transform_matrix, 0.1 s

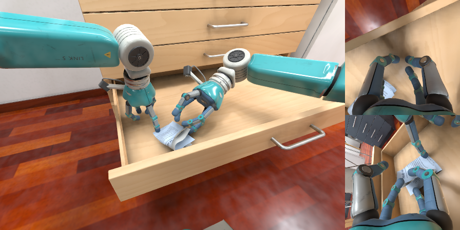R 425 -158 342, -28 83 -48, 3 -49 -87, 74, tips 0 -45 123, 24 0 123, 0 43 123, -4 0 121. L 538 -67 308, 23 -1 -97, 90 39 20, 77, tips 0 17 123, 17 0 123, 0 -74 123, -17 0 123. Camera 163 -29 606, 72 -27 -64, -34 -94 0
right matrix: 0.960 0.026 -0.280 0.425 0.256 -0.490 0.833 -0.158 -0.116 -0.871 -0.477 0.342; gripper: 0.074; thumb: 0.000 -0.045 0.123; index: 0.024 0.000 0.123; middle: 0.000 0.043 0.123; ring: -0.004 0.000 0.121
left matrix: -0.382 0.896 0.226 0.538 0.919 0.395 -0.011 -0.067 -0.099 0.203 -0.974 0.308; gripper: 0.077; thumb: 0.000 0.017 0.123; index: 0.017 0.000 0.123; middle: 0.000 -0.074 0.123; ring: -0.017 0.000 0.123

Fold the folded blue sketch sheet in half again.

right matrix: 0.962 0.025 -0.273 0.422 0.250 -0.488 0.836 -0.150 -0.112 -0.872 -0.476 0.343; index: 0.023 0.000 0.123; ring: -0.004 0.000 0.122
left matrix: -0.383 0.894 0.231 0.538 0.919 0.395 -0.008 -0.067 -0.099 0.210 -0.973 0.307; gripper: 0.075; thumb: 0.000 0.016 0.123; middle: 0.000 -0.072 0.123
